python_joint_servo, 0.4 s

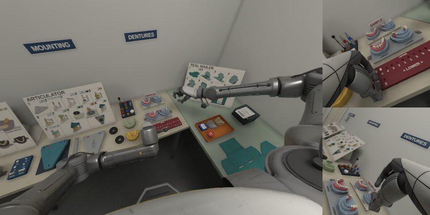R joints 61 78 -85 117 115 6 -35, 621 -233 1020, 33 40 -85, 54 66 52, 6, tips 17 35 123, 19 66 124, 7 47 80, -10 44 71. L joints 35 20 -77 110 -2 -95 103, 499 -33 861, 5 -13 -99, -97 -22 -2, 0, tips 18 -40 122, 20 -60 124, 7 -48 74, -11 -45 66. Torso joints 829. Base. Head -12 48. Camera 132 -19 1526, 65 -14 -75, -21 -98 0
right.servo_j([1.066, 1.368, -1.492, 2.045, 2.002, 0.105, -0.617])
right.gripper.move(0.006)
right.move_thumb(0.017, 0.035, 0.123)
right.move_index(0.019, 0.066, 0.124)
right.move_middle(0.007, 0.047, 0.080)
right.move_ring(-0.010, 0.044, 0.071)
left.servo_j([0.613, 0.341, -1.352, 1.916, -0.028, -1.661, 1.790])
left.gripper.move(0.000)
left.move_thumb(0.018, -0.040, 0.122)
left.move_index(0.020, -0.060, 0.124)
left.move_middle(0.007, -0.048, 0.074)
left.move_ring(-0.011, -0.045, 0.066)
torso.move(0.829)
base.move(0.000, 0.000, 0.000)
head.move(-0.216, 0.843)

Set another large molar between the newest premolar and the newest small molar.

right.gripper.move(0.005)
right.move_thumb(0.017, 0.034, 0.123)
right.move_ring(-0.010, 0.044, 0.072)
left.servo_j([0.608, 0.337, -1.358, 1.910, -0.033, -1.658, 1.794])
left.move_index(0.019, -0.061, 0.124)
